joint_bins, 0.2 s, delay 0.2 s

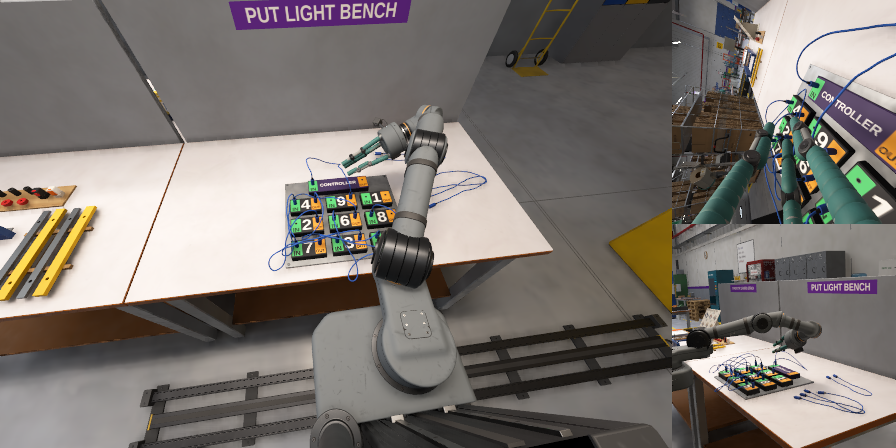R joints 3 24 71 39 -5 144 28, 631 30 156, -16 89 -42, 89 -6 -46, 29. Torso joints 698. Base. Head -8 55. Camera 11 159 713, 57 -8 -82, -14 -99 0

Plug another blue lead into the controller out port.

127 129 128 129 128 127 128 59 128 128 103 128 128 128
